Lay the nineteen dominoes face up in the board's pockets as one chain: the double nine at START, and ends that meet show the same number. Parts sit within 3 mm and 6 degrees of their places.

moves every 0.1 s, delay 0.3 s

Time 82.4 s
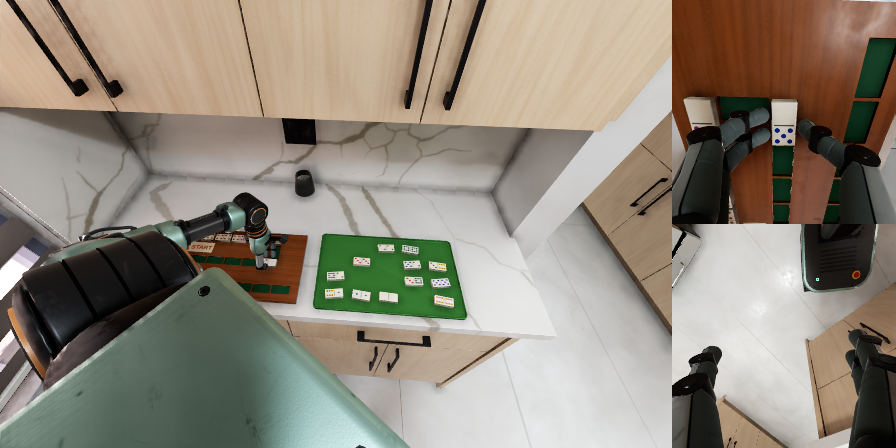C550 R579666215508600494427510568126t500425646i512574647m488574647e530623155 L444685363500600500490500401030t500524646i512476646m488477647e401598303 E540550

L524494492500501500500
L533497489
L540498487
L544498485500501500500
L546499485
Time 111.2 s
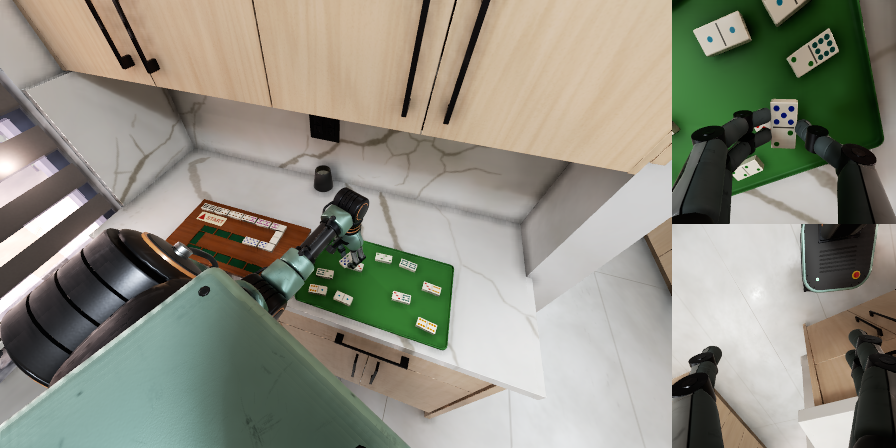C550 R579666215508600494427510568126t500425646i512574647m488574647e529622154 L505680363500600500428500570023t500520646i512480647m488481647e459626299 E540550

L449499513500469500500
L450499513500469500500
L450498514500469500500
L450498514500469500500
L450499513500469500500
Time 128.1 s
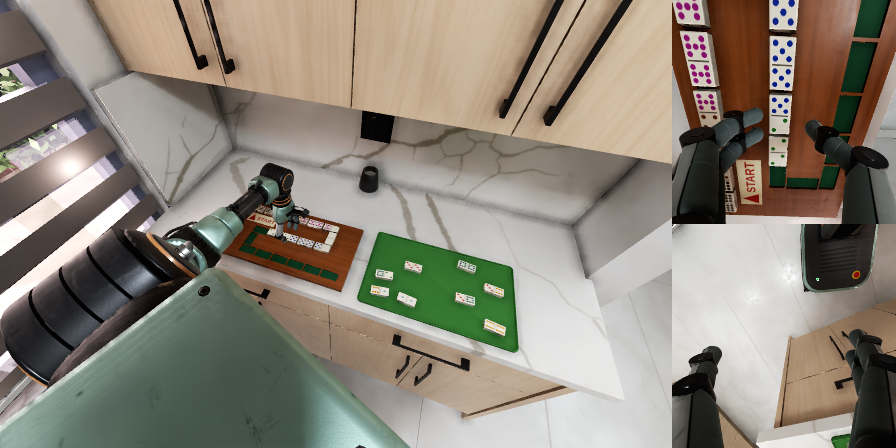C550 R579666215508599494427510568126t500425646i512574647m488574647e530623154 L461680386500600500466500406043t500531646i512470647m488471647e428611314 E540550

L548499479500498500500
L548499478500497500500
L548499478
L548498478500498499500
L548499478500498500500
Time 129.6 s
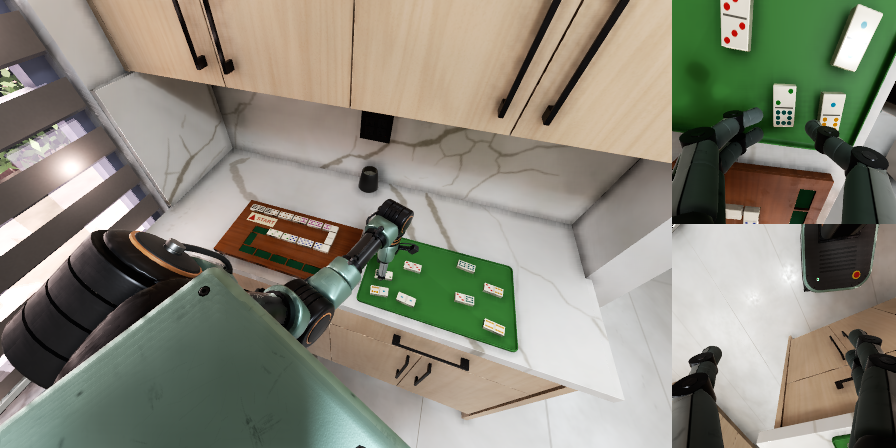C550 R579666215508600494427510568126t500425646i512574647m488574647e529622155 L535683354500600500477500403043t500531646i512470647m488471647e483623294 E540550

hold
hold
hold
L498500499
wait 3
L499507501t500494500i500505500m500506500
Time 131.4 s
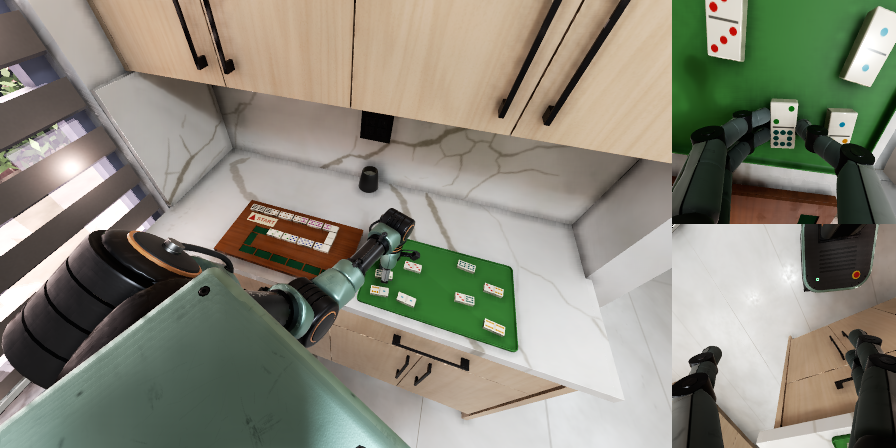C550 R579666215508600494427510568126t500425646i512574647m488574647e529622155 L537690354500600500478500402025t500521646i512479647m488479647e484622295 E540550

L489480503
L481484507500501500500t500491497i500507498
L474490511
L464495515500501500500
L456497517500502500500
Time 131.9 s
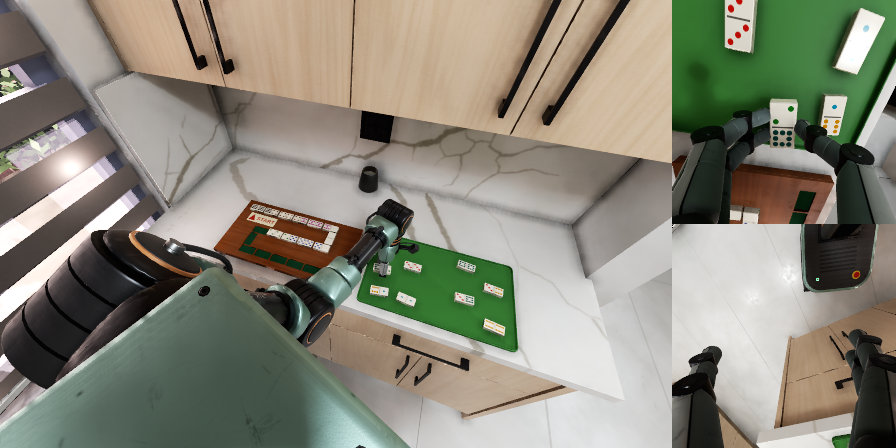C550 R579666215508600494427510568126t500425646i512574647m488574647e529622155 L534682355500600500478500402023t500519646i512479647m488479647e482623294 E540550

L452498519500502500500
L450499520
L450499520500502500500
L449499521
L449499520500502500500
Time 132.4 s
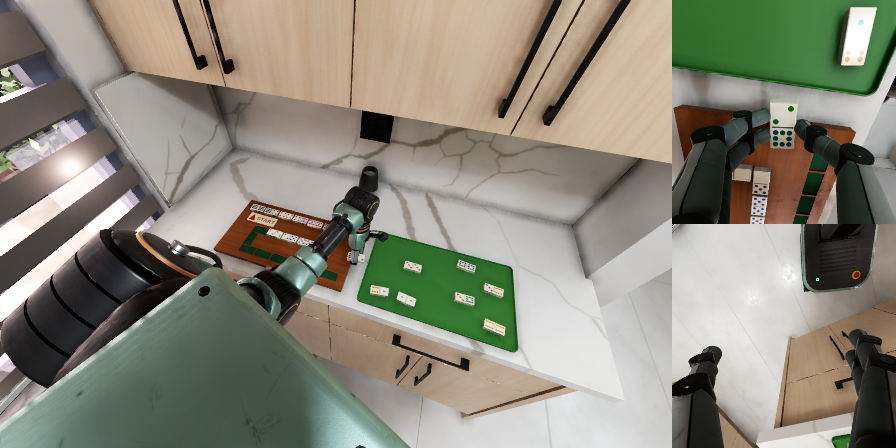C550 R579666215508600494427510568126t500425646i512574647m488574647e529622154 L512680364500600500475500403023t500519646i512479647m488480647e466625300 E540550

L450499520500502500500
L450499520500502501500
L450499521
L450499520500502500500
L451498519
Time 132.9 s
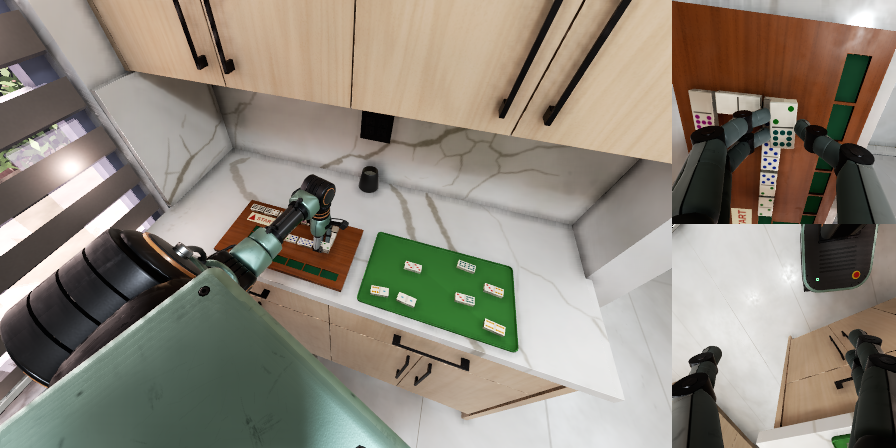C550 R579666215508600494427510568126t500425646i512574647m488574647e530622154 L485680376500600500472500404023t500519646i512479647m488480647e444620308 E540550

L450498520500502500500
L451499519
L451500520501502500500
L452501519
L458502517501501500500
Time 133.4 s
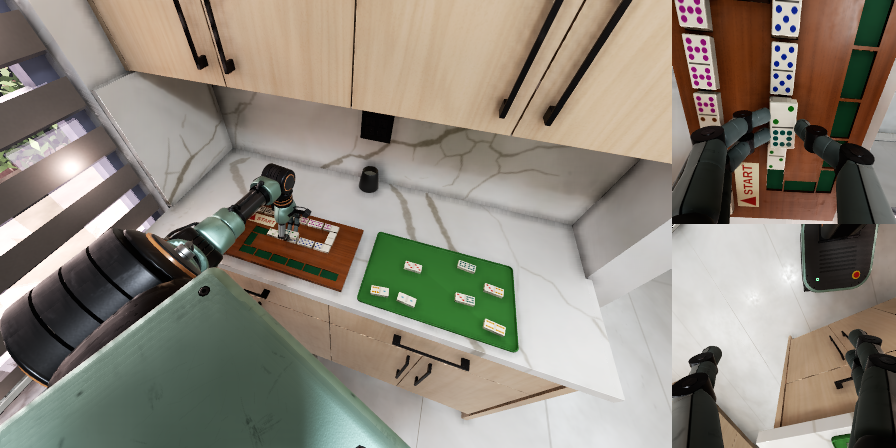C550 R579666215508600494427510568126t500425646i512574647m488574647e530623154 L457680388500600500469500405023t500519646i512479647m488480647e428610315 E540550

L464503514
L474504509500501501500
L485503505
L493501502
hold
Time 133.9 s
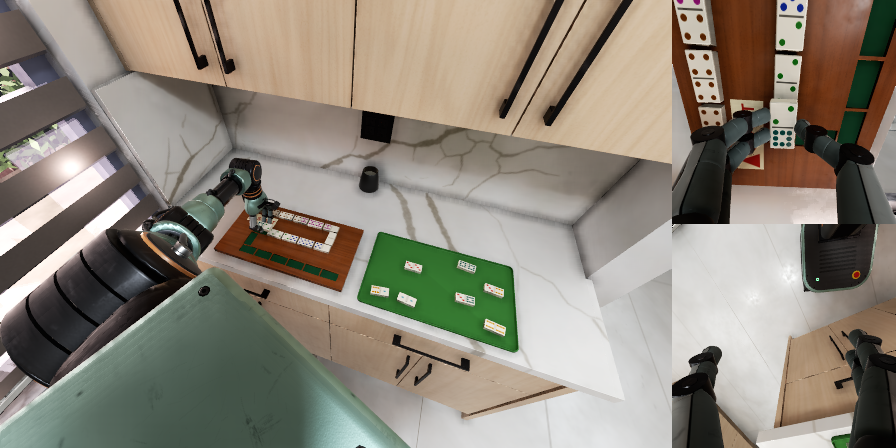C550 R579666215508599494427510568126t500425646i512574647m488574647e530623154 L434682397501600500467500406023t500519646i512479647m488480647e425602321 E540550

hold
hold
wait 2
L501499498
L502498498
hold
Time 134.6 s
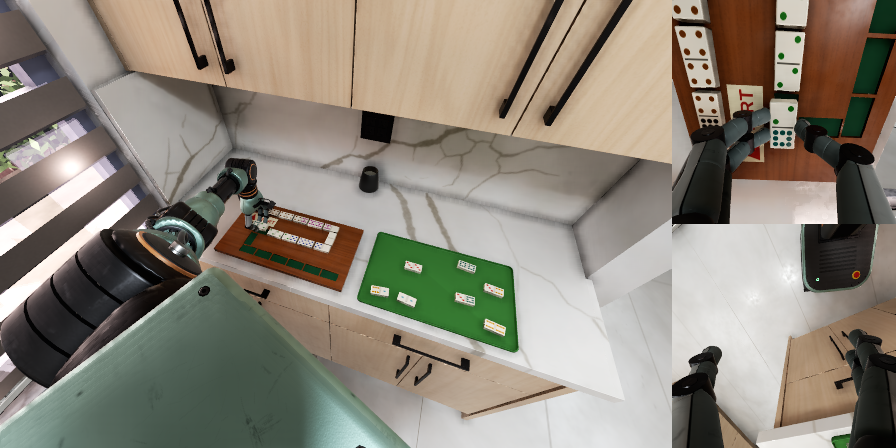C550 R579666215508599494427510568126t500425646i512574647m488574647e530623154 L431683399500600500466500406023t500519646i512479647m488480647e427601323 E540550

hold
hold
L499502497500501500500
L499506496
L499507497
L500505498
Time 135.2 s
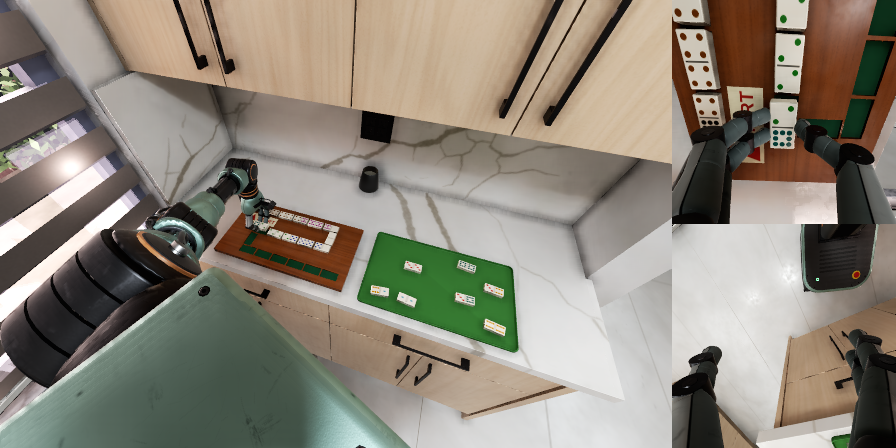C550 R579666215508600494427510568126t500425646i512574647m488574647e530623154 L432683398500600500466500406023t500519646i512479647m488480647e426601322 E540550

L500503498
L500502498
hold
hold
hold
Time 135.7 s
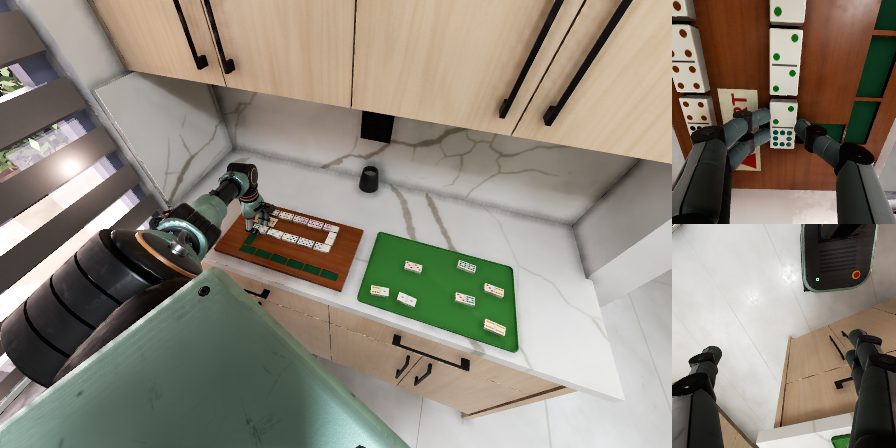C550 R579666215508599494427510568126t500425646i512574647m488574647e530623154 L431687398500600500465500406023t500519646i512479647m488480647e428602323 E540550

L500499499t500494498i500505498m500506498
Lt500498499i500502499m500502499
L501499499t500501500i500499500m500499500
L501497498t500502500i500498500m500498500
L500491498t500503500i500496500m500496500
L500484498500501500500t500504500i500495500m500495500
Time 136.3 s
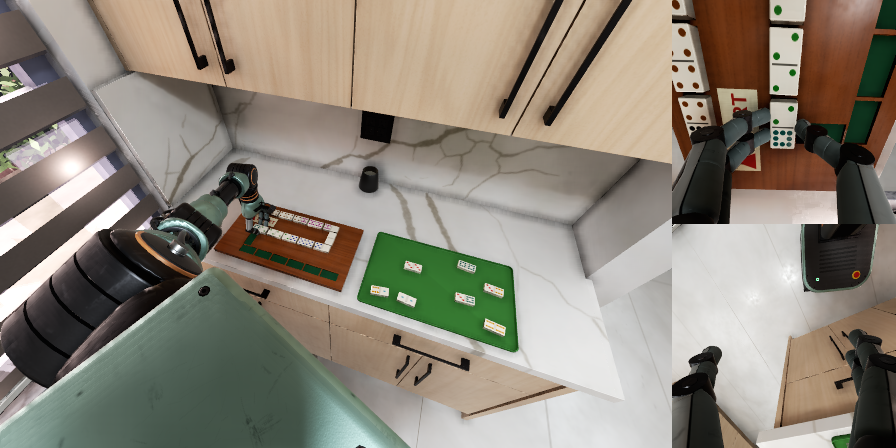C550 R579666215508600494427510568126t500425646i512574647m488574647e530623154 L431687398500600500465500406023t500519646i512479647m488479647e428602323 E540550

L504484498500504500500t500512500i500489500m500489500
L509488496500507500500t500512500i500491500
L517491494500513499500t500509499
L524494492500519499500i500498500
L532497489500525500500m500499499
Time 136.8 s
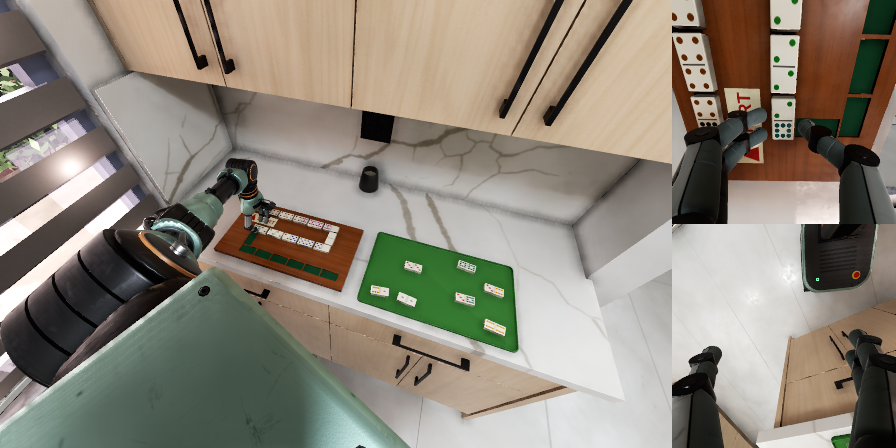C550 R579666215508599494427510568126t500425646i512574647m488574647e530623154 L432682398500600500463500407035t500525646i512473647m488473647e425602322 E540550

L540497487501531500500
L544498486501535500500
L546498485500536500500
L546498486500536500500
L546499486500537500500
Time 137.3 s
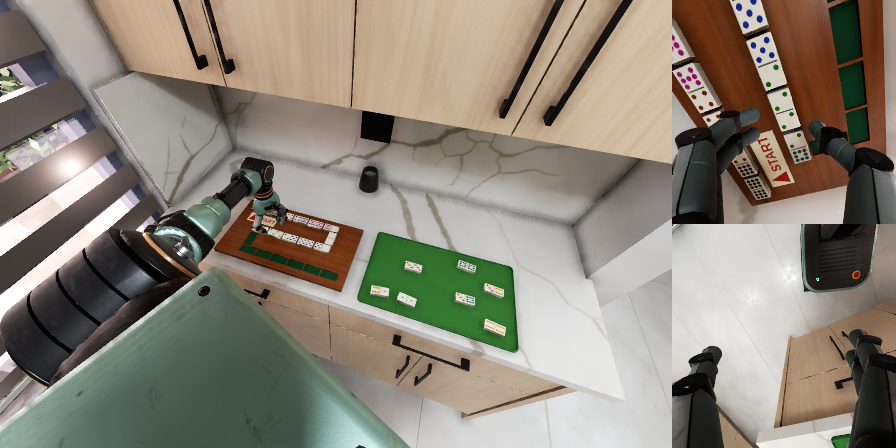C550 R579666215508599494427510568126t500425646i512574647m488574647e530623154 L447680393500600500429500429050t500534645i512467647m488467647e426605318 E540550

L546499487500536500500
L545498486500536500500
L546498486500537500500
L546499486500537500500
L546499485500537500500
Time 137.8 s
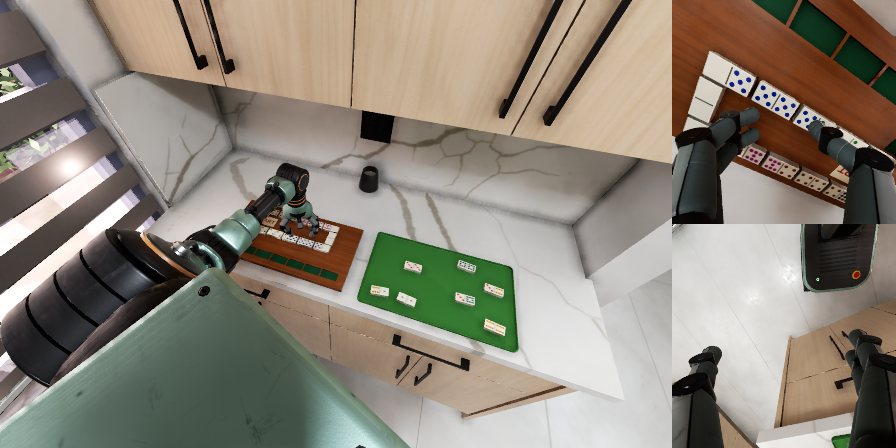C550 R579666215508599494427510568126t500425646i512574647m488574647e530623154 L472680386500600500400500492051t500534645i512467647m488467646e438614315 E540550

L545499486500536500500
L545499486500536500500
L546499486500537500500
L546500486501537500500
L544501487501535500500
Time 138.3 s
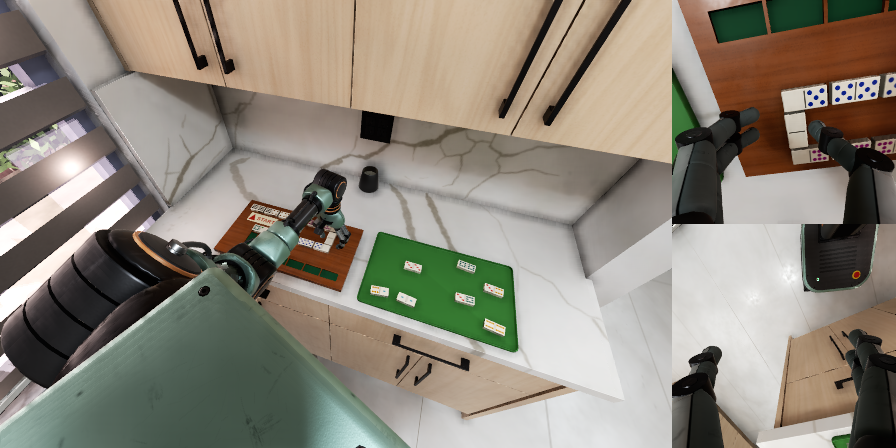C550 R579666215508600494427510568126t500425646i512574647m488574647e529622154 L497680379500600500419500558051t500534645i512467647m488467646e456619311 E540550

L539501488500531500500
L532502490500526500500
L522502492500519500500
L514502495500512499500
L506501498500506499500
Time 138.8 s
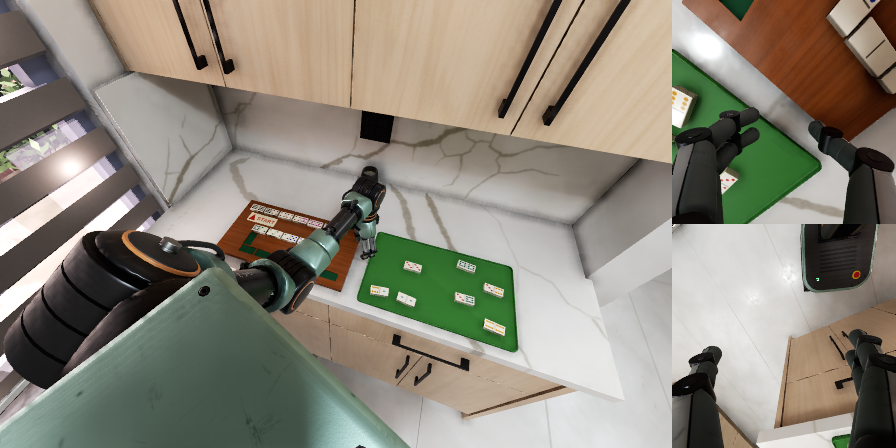C550 R579666215508600494427510568126t500425646i512574647m488574647e529622154 L521681373500600500472500596051t500534645i512467647m488467646e475619308 E540550

hold
hold
hold
hold
hold
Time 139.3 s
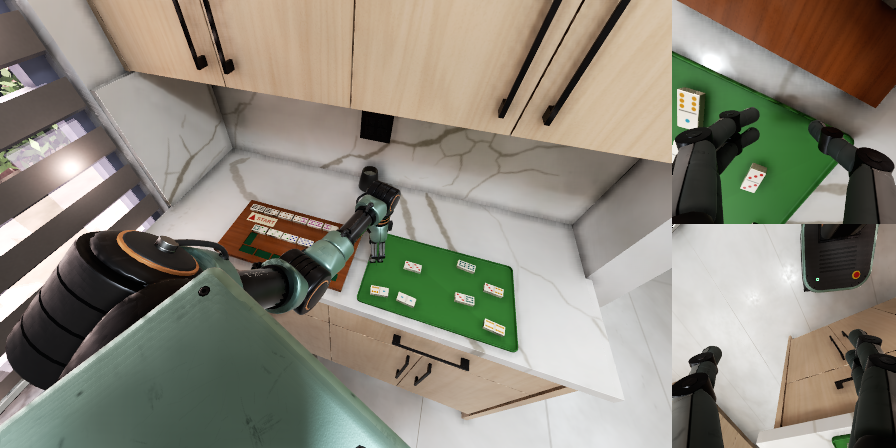C550 R579666215508600494427510568126t500425646i512574647m488574647e529622154 L529682370500600500493500600051t500534645i512467647m488467646e481617307 E540550

L498499499
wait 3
B500499496
B500496484
B500492468
B500489454
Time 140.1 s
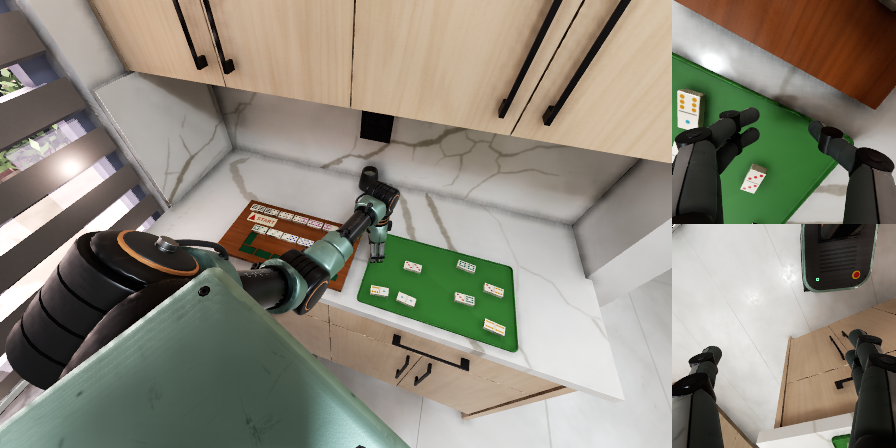C550 R579666215508600494427510568126t500425646i512574647m488574647e529622154 L529682370500600500493500600051t500534645i512467647m488467646e480617307 E540550

B500485442
B500483436
B499483433
B499484435
B500486442
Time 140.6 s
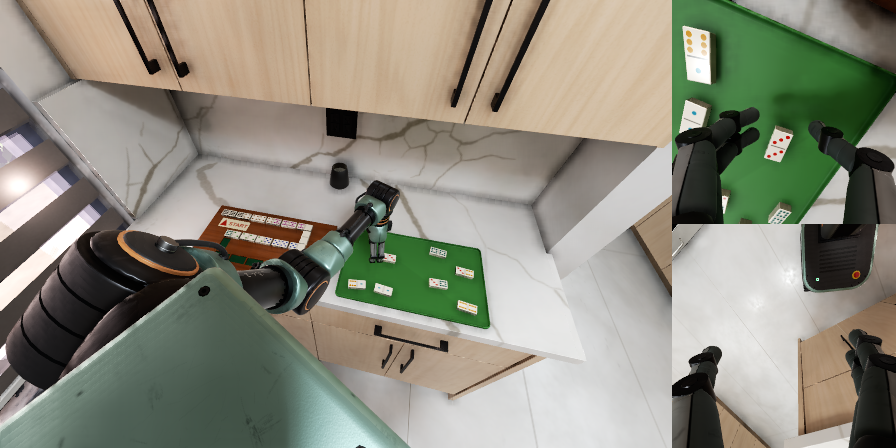C550 R579666214508599493427510568126t500425646i512574647m488574647e530622154 L529682370501600499493501600051t500534645i512467647m488467646e481617306 E540550

B500488452
B499492468
B500496484
hold
hold
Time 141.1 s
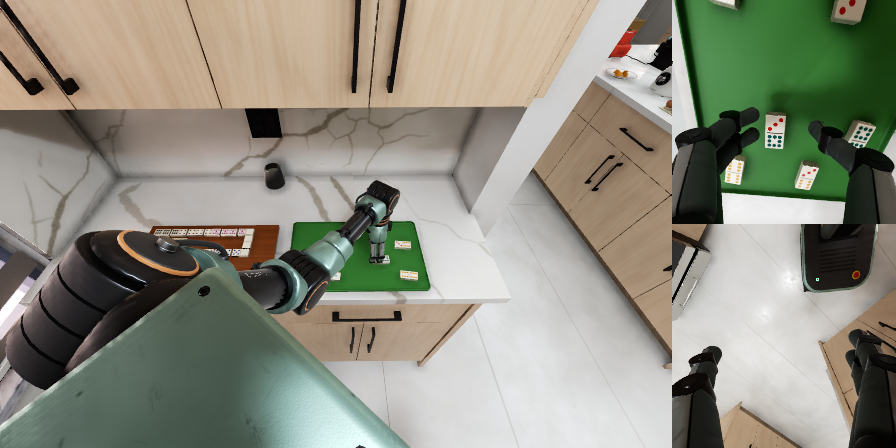C550 R579667215507600494427510568126t500425646i512574647m488574647e529622155 L528682371500600500493500600051t500534645i512467647m488467646e480618308 E540550

hold
hold
hold
L500506498t500498500i500502500m500501500
L500513499t500495500i500505500m500505500
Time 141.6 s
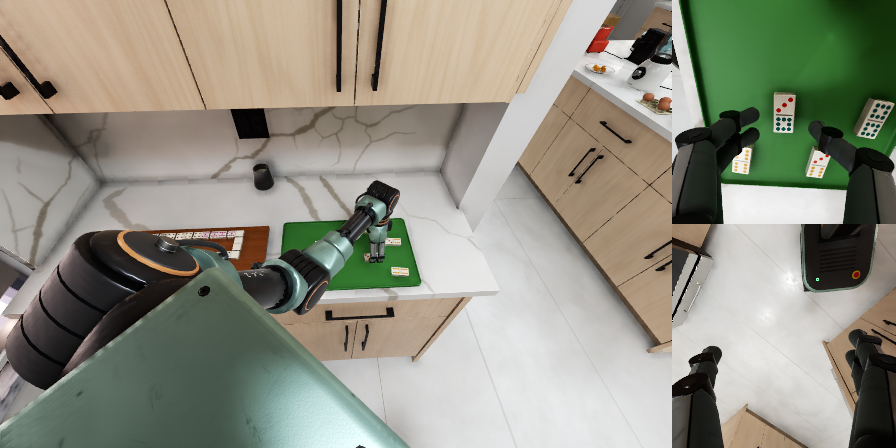C550 R579666214508600494427510568126t500425646i512574647m488574647e530622154 L529682370500600500493500600051t500534645i512467647m488467646e481617307 E540550

L500516500i500505500
L499514501t500495500i500506500m500505500
L499511500t500495500i500506500m500505500
L500505499t500495500i500506500m500505500
L500501498t500495500i500506500m500505500
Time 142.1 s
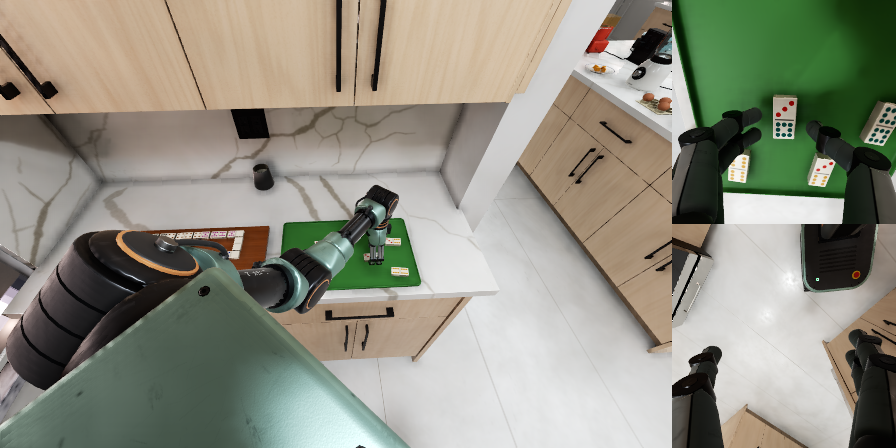C550 R579666215508600494427510568126t500425646i512574647m488574647e529622155 L529687371500600500493500600044t500531645i512470647m488470646e481617308 E540550

Lt500495500i500506500m500505500
Lt500495500i500506500m500505500
L499498500t500495500i500506500m500505500
L499492500t500501500i500501499m500504500
L498484500500499500500t500501500m500505500
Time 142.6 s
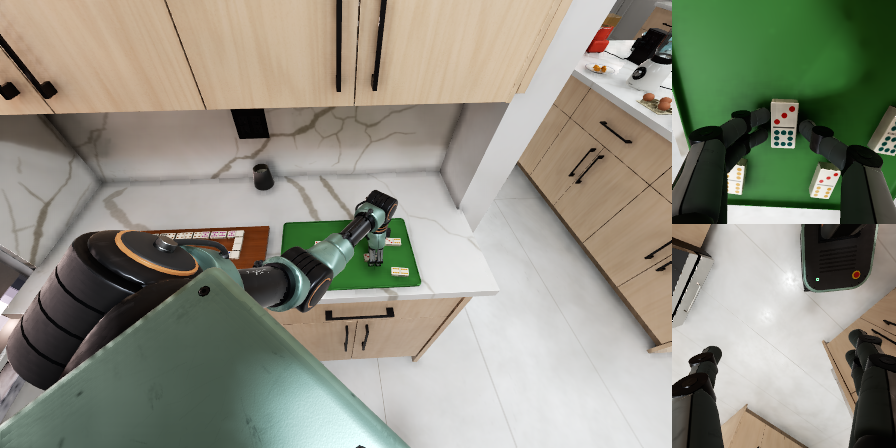C550 R579666215508600494427510568126t500425646i512574647m488574647e529622154 L529690371500600500493500600029t500524645i512479647m488476646e482616308 E540550

L495480499500496500500t500497499i500504499m500501500
L490481499500493500500t500491498i500506499m500502499
L483485501500487500500t500489497i500508499m500503499
L475490502500481500500i500507498m500504498
L466495503500474500500i500508497m500505498
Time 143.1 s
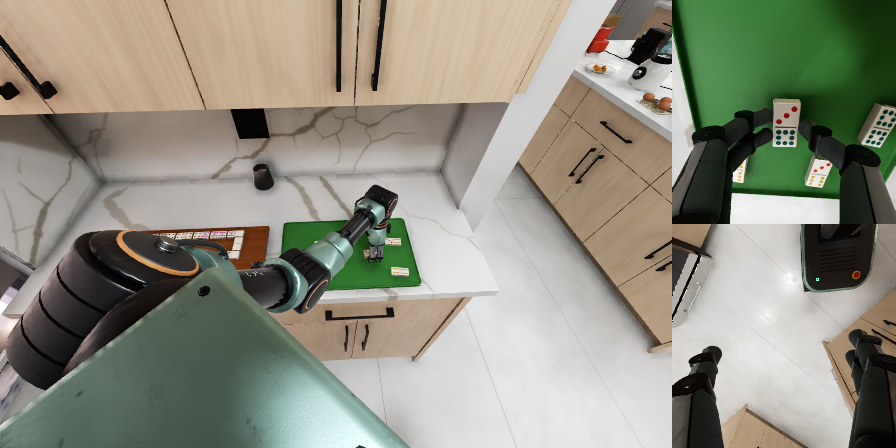C550 R579666214508600494427510568126t500425646i512574647m488574647e529622154 L528685371500600500490500600025t500523646i512481646m488481647e480617307 E540550

L460497504499469500500
L456498505499465500500
L454499504500464500500
L454499504500464500500
L454499504500464500500
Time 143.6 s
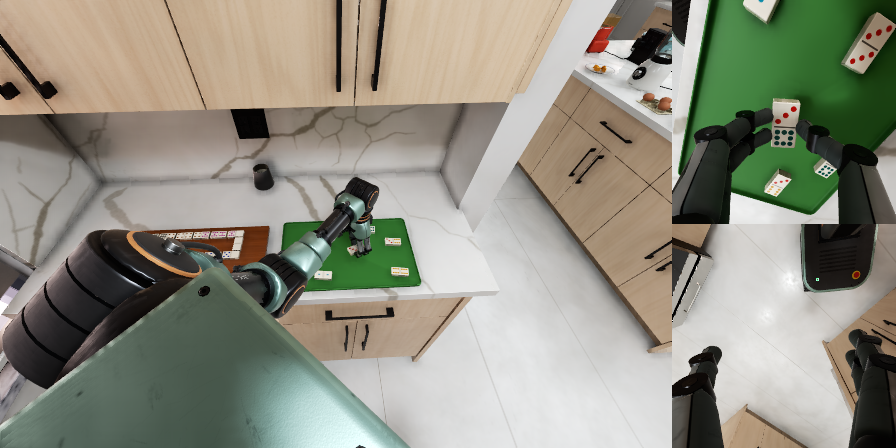C550 R579666215508600494427510568126t500425646i512574647m488574647e529622154 L513680372500600500452500587023t500521646i512482647m488481646e467621307 E540550

L453499504500463500500
L454499504499463500500
L454499505499463500500
L454499505500463500500
L454499504500463500500
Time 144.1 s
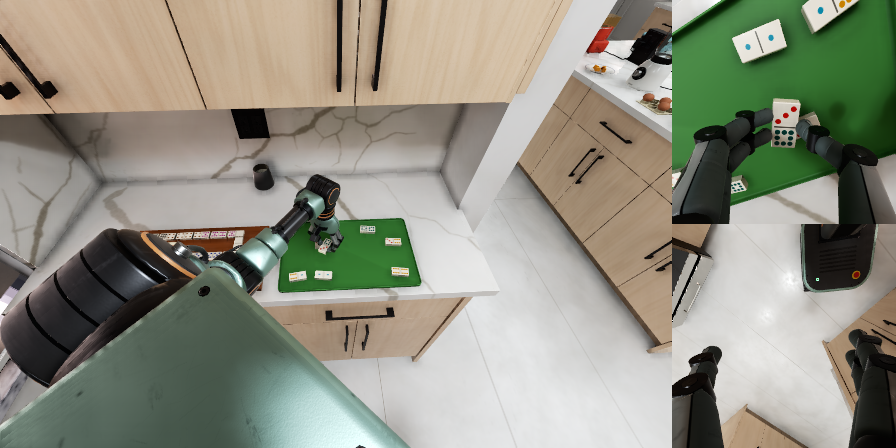C550 R579666215508600494427510568126t500425646i512574647m488574647e530622154 L488680375500600500407500536023t500521646i512482647m488481646e445620308 E540550

L453499503500462500500
L453499503500463500500
L454499504500463500500
L454499504500463500500
L454499504500463500500
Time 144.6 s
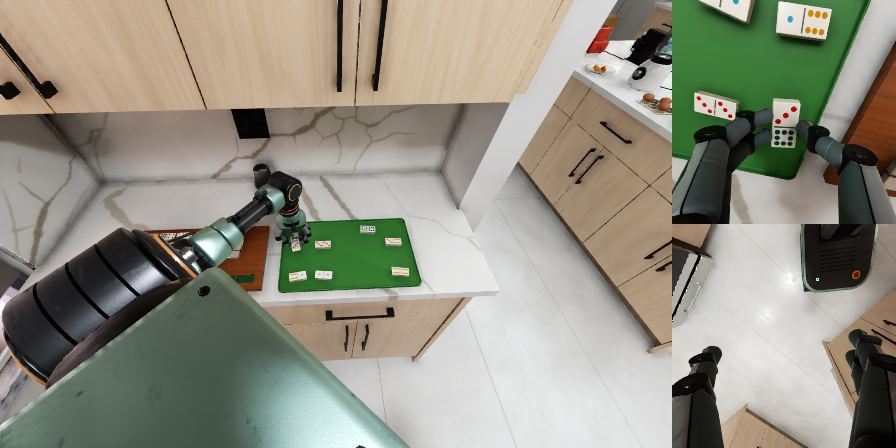C550 R579666215508600494427510568126t500425646i512574647m488574647e530623154 L463680378500600500406500467023t500521646i512482647m488481646e423611310 E540550

L460498503500467500500
L467498502500473500500
L477499501500481500500
L486499500500489500500
L493498500500495501500
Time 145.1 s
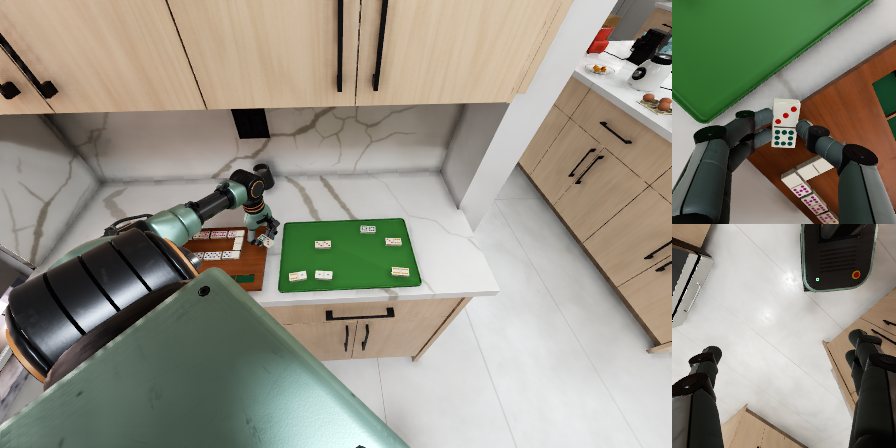C550 R579666215508600494427510568126t500425646i512574647m488574647e530623154 L438680381501600500447500415023t500521646i512482647m488481646e408599311 E540550

hold
L501499499500500500500
hold
B500500501
B498503509
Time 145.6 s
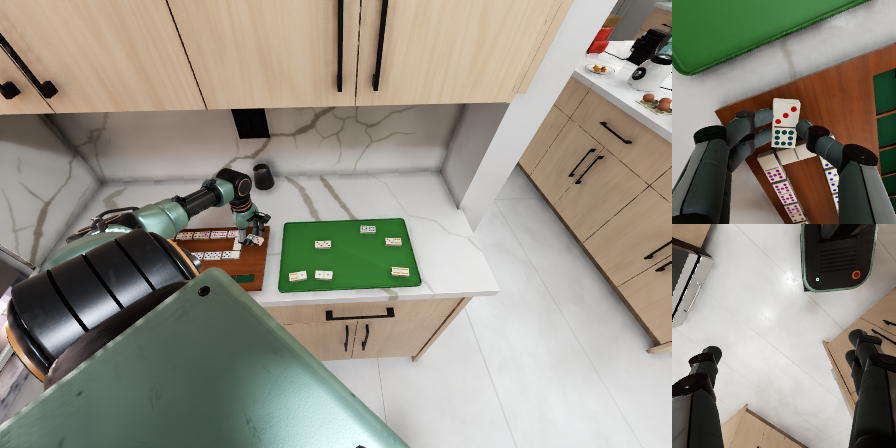C550 R579666215508600494427510568126t500425646i512574647m488574647e530623154 L431680382500600500466500406023t500521646i512482647m488481646e405595311 E540550

B496507523
B493511539
B490514553
B488517562
B487519567
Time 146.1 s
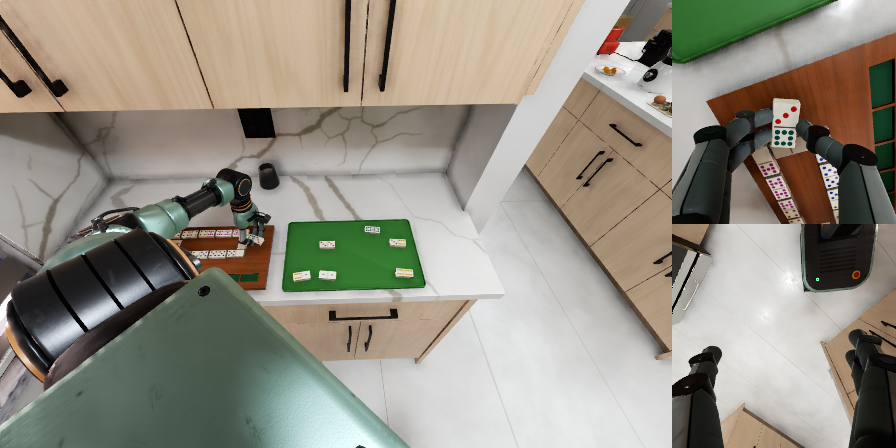C550 R579667215507600494427510568126t500425646i512574647m488574647e528623155 L430680382500600500466500406023t500521646i512482647m488481646e404595311 E540550

B488518566
B489517562
B490515554
B493510539
B496506525
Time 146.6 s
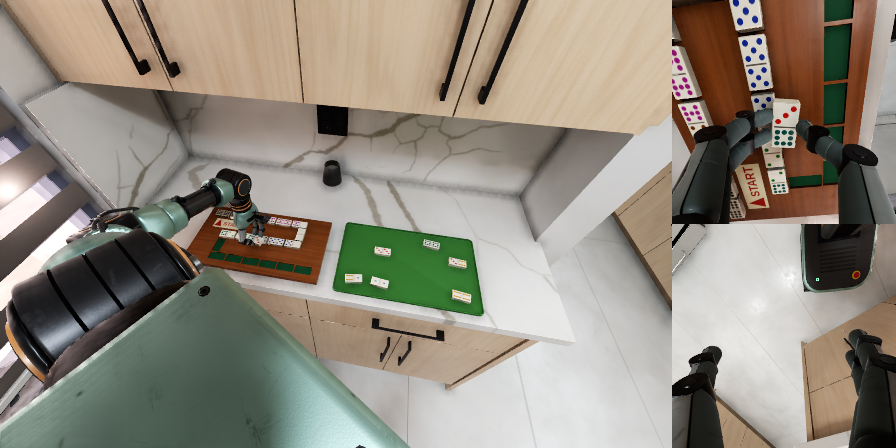C550 R580666214508599493427510568126t500425646i512574647m488574647e531622154 L431681382501600500466500406023t500521646i512482647m488481646e406595311 E540550

hold
hold
Li500509497m500504499
hold
hold
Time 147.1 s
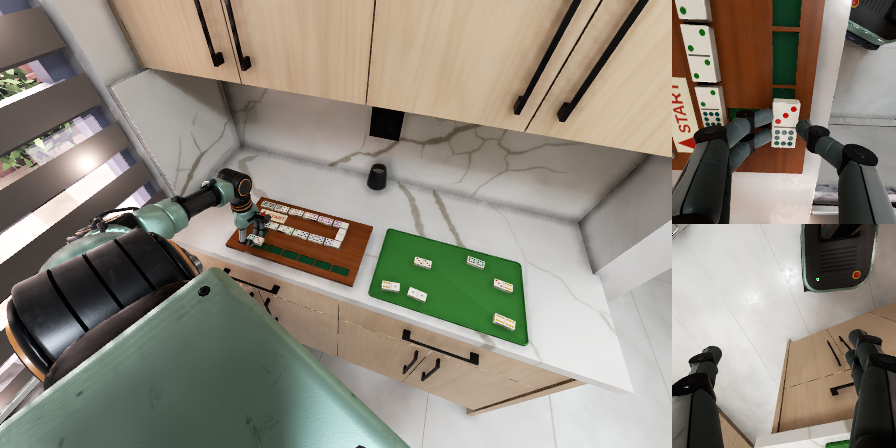C550 R580666215508599494427510568126t500425646i512574647m488574647e532623154 L432681382501600500466500406023t500521646i512482647m488481646e407595311 E540550

hold
hold
hold
hold
L502503498500498500500
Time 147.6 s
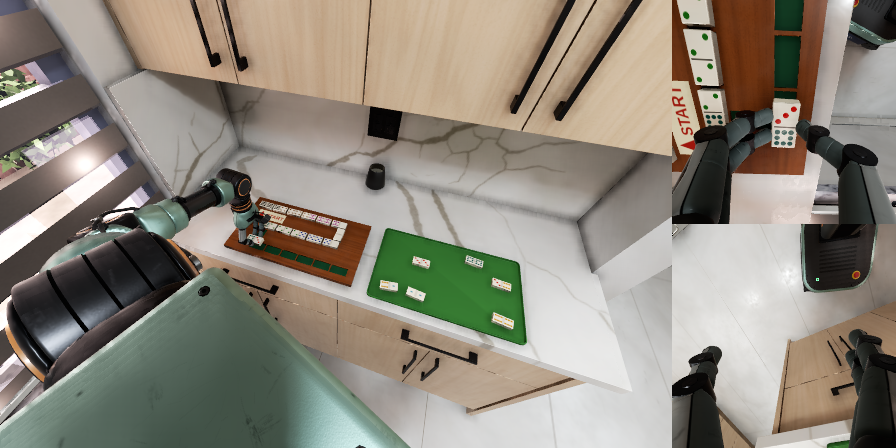C550 R579666215508600494427510568126t500425646i512574647m488574647e530623154 L431681382500600500466500406023t500521646i512482647m488481646e406595311 E540550

L501509498500497500500
L501511498500498500500
L501509499
hold
hold
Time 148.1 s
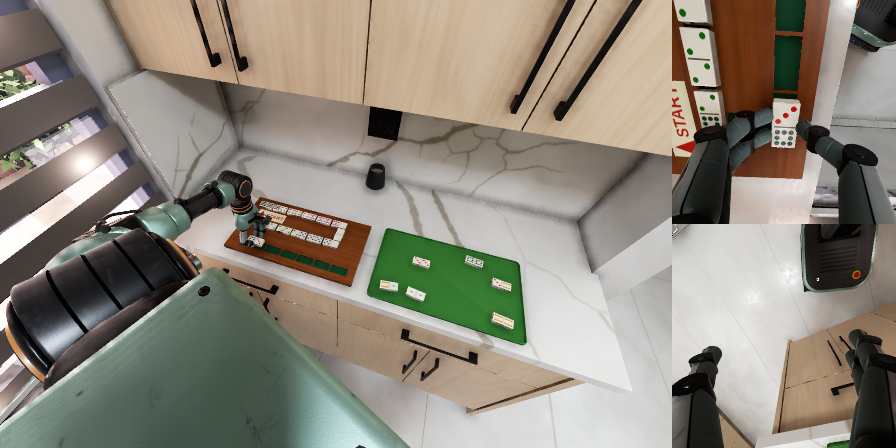C550 R579666215508600494427510568126t500425646i512574647m488574647e530623155 L431683382501600499468500405023t500521646i512482647m488481646e407597311 E540550

hold
L500499498
hold
hold
hold
L501498499
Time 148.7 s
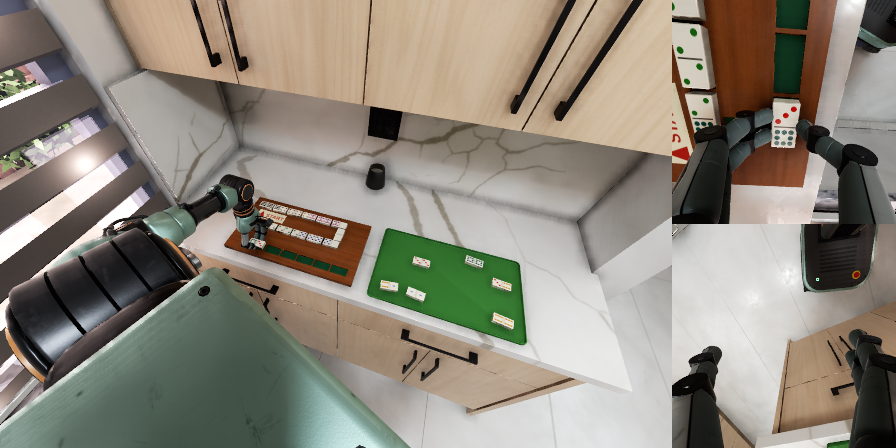C550 R579666215508600494427510568126t500425646i512574647m488574647e530623155 L431685381500600499468500405023t500521646i512482647m488481646e409599311 E540550

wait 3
L501501499500499502500
L501503499500499503500
L501503499500499503500
L501502499
L501501499500500500500
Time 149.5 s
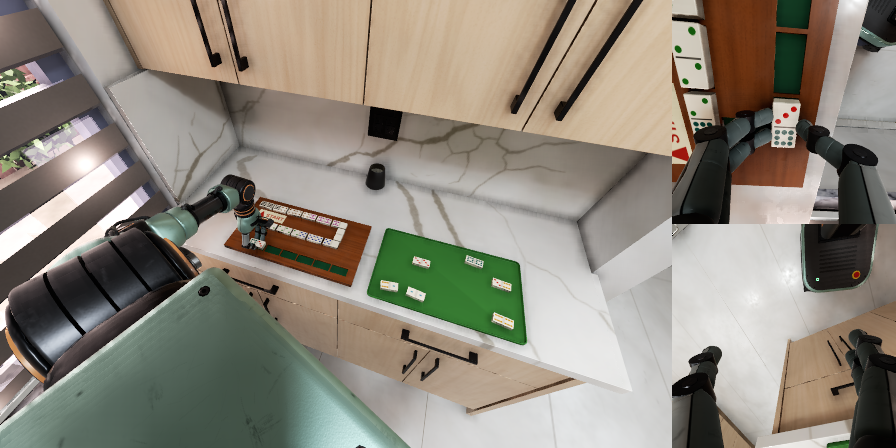C550 R579666215508599494427510568126t500425646i512574647m488574647e530623155 L432686382499600499469499405023t500521646i512482647m488481646e409600311 E540550

L500500498
hold
hold
Lt500494498i500507498m500503499
L499499498t500498500i500502500m500501500
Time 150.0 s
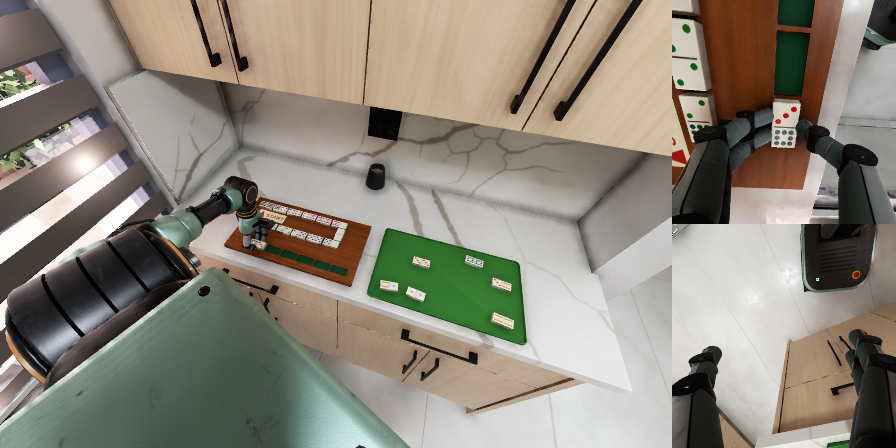C550 R579666215508600494427510568126t500425646i512574647m488574647e530623155 L432687382497600499469498405023t500521646i512482646m488481646e411602311 E540550

Lt500501500i500499500m500499500
L500498498t500502500i500498500m500498500
L500491499t500503500i500496500m500496500
L501485499t500504500i500496500m500495500
L504484499t500511500i500487500m500488500
L510488499500499500500m500490500
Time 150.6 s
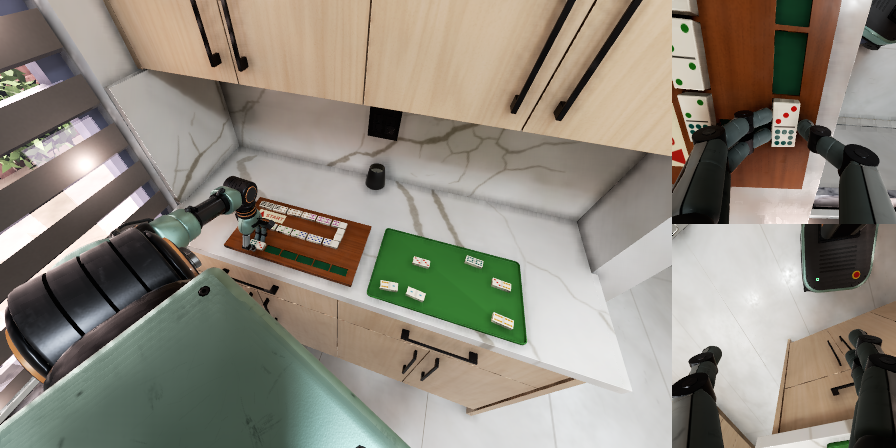C550 R579666215508600494427510568126t500425646i512574647m488574647e530623154 L432687381497600499470498405026t500523646i512480647m488479646e411602310 E540550

L518491500
L527494500500498499500
L536497500500497499500i500499500
L543498500500497500500
L547498501500496500500
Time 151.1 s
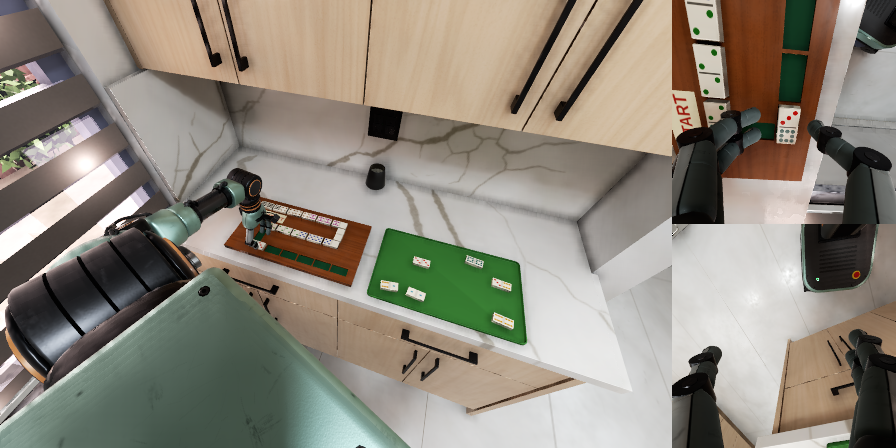C550 R579666215508599494427510568126t500425646i512574647m488574647e530623155 L438681382497600499471498404049t500534646i512468647m488468647e410600311 E540550

L549498501501496500500
L550499500501496500500
L550499500500496499500
L549499501500496499500
L550498501501496500500
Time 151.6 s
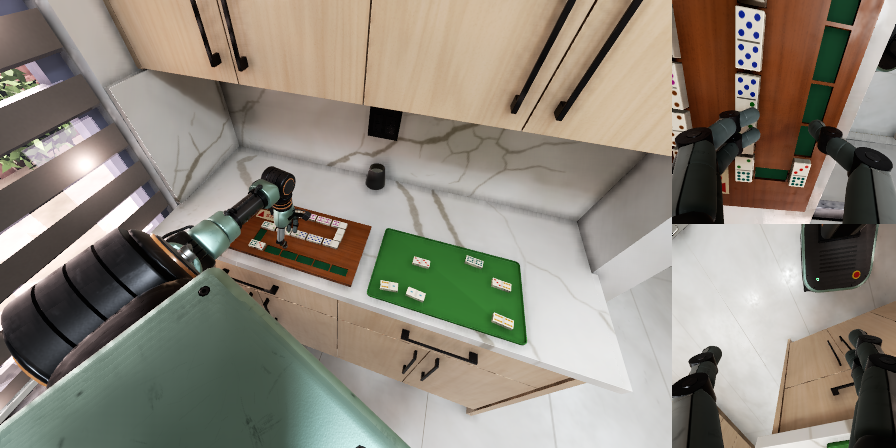C550 R579666215508599494427510568126t500425646i512574647m488574647e530623154 L462680383498600499477499403050t500534646i512467647m488467647e425610312 E540550

L551498501501496500500
L549499501500496499500
L550500500500496499500
L549501500501497500500
L543501501501497500500
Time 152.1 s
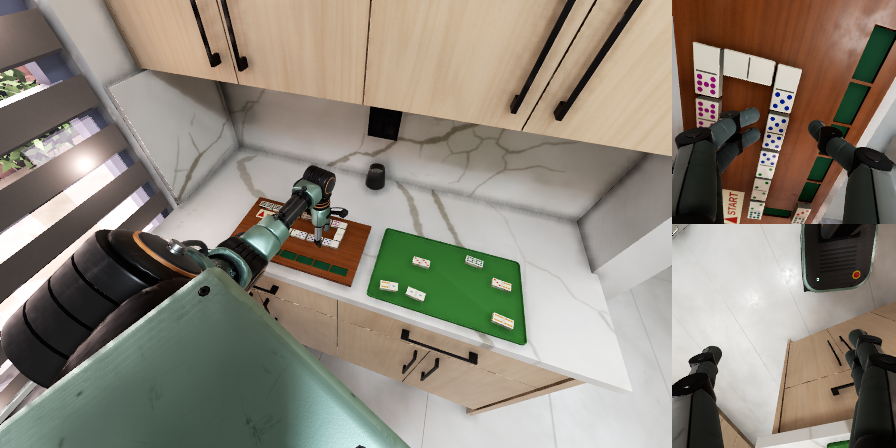C550 R579666215508599494427510568126t500425646i512574647m488574647e529623154 L489680384499600499485499401050t500534646i512467647m488467647e449617314 E540550

L534501500501497499500
L525502500
L515502499500499500500
L507500499
hold
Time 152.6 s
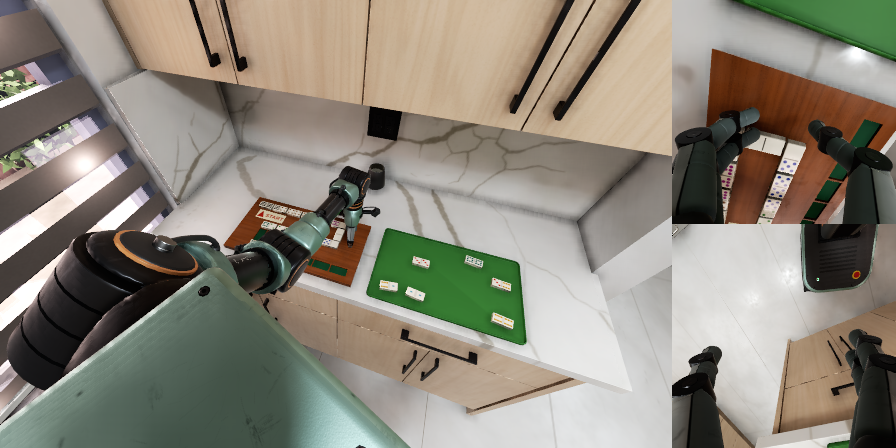C550 R579666214508600494427510568126t500425646i512574647m488574647e529622154 L512681384500600500491500400050t500534646i512467647m488467647e471614316 E540550

L499499499
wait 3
L499499500
hold
hold
L499499499
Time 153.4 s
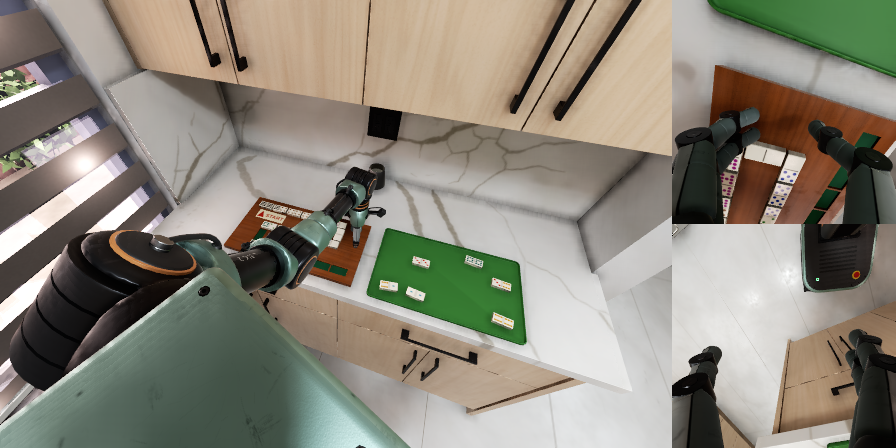C550 R579666214508600494427510568126t500425646i512574647m488574647e529622154 L515682385500600499492499400050t500534646i512467647m488467647e475612317 E540550

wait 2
B502499496
B508495485
B516489469
B524483453
B529479442
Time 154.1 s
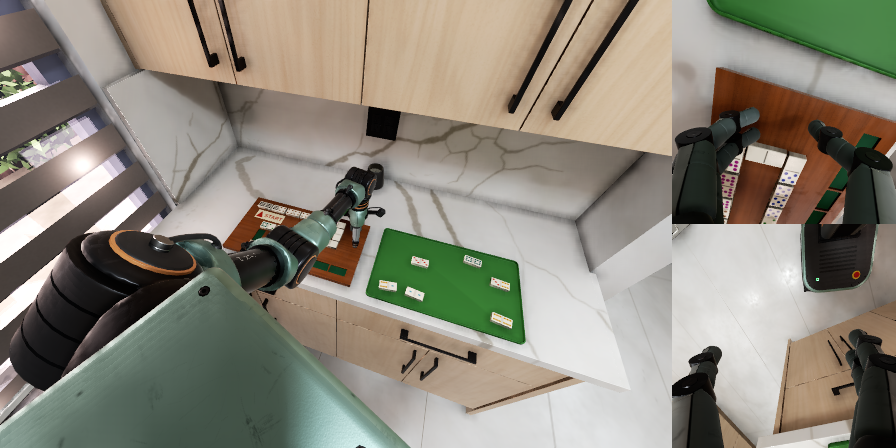C550 R579666215508599494427510568126t500425646i512574647m488574647e530622154 L515682385500600499492499400050t500534646i512467647m488467647e475612317 E540550

B533476435
B533476434
B532476435
B528479443
B523484454
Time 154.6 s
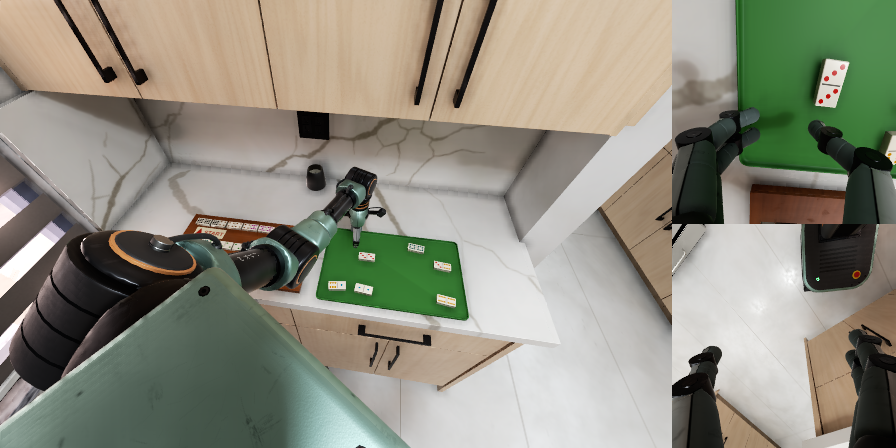C550 R579667214508600493427510568126t500425646i512574647m488574647e529622154 L515682384500600499492499400050t500534646i512467647m488467647e470612315 E540550

B515489468
B507495483
hold
hold
hold
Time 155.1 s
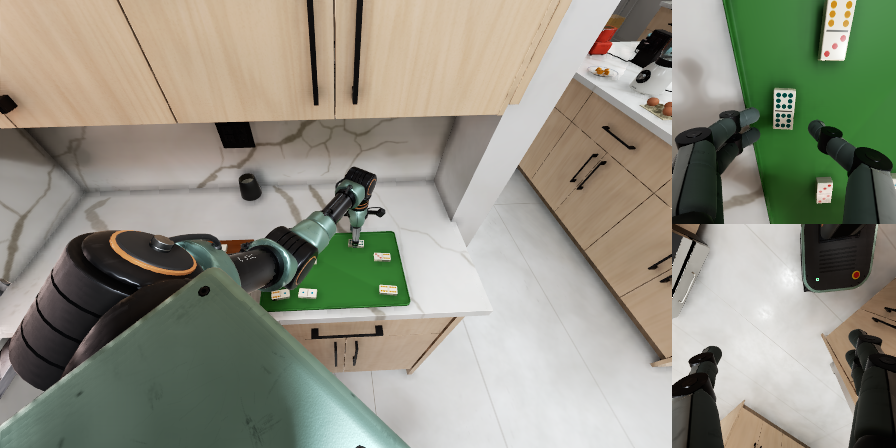C550 R578667214507600494427510568126t500425646i512574647m488574647e527622154 L514682384499600500492499400050t500534646i512467647m488467647e472612316 E540550

hold
hold
hold
hold
hold
